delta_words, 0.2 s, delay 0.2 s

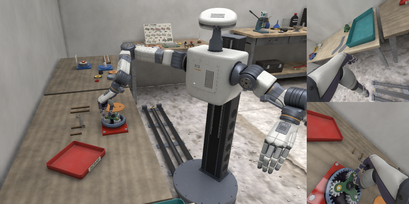R -267 617 1131, 0 100 0, -97 0 -24, 7, tips 15 31 124, 15 63 126, 6 43 72, -10 41 64, -22 39 59. L 391 517 622, 0 100 0, 72 0 69, 96, tips 15 12 123, 21 -106 124, 4 -106 125, -13 -107 122, -28 -104 102. Base. Camera 705, 0 44 90, 100 1 0

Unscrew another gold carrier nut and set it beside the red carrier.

R right 0 cw 55 tipleft 1 open 1t500500500i499501500m500500502r500500501l500500500 L down 1 tipaway 0 B500500500
